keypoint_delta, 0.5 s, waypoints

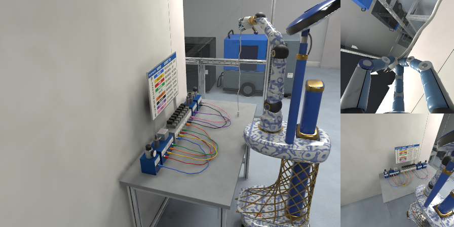R 504 378 2125, -26 33 91, -96 0 -28, 8, tips 0 -15 146, 7 9 144, -4 8 142. Base. Camera 1928, -3 45 89, 100 7 0

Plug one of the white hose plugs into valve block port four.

R499517501501510497492510494t500523487i478483482m515486487 B500500500
